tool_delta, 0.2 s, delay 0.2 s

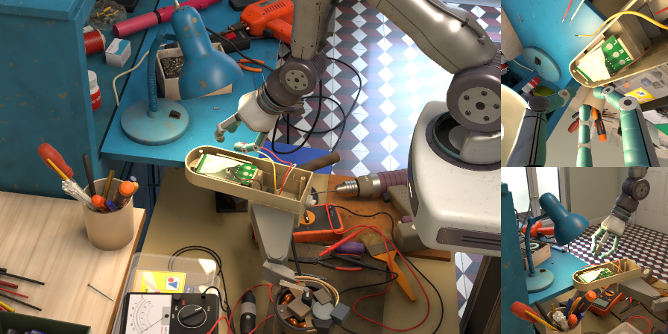R 5 997 1143, -50 84 21, -11 18 -98, 27, tips 0 -20 123, 18 10 123, -17 10 123. Camera 1103, 3 68 73, 100 -4 0

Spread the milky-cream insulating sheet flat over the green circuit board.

R522502473500504526501t500500500i500500500m500500501
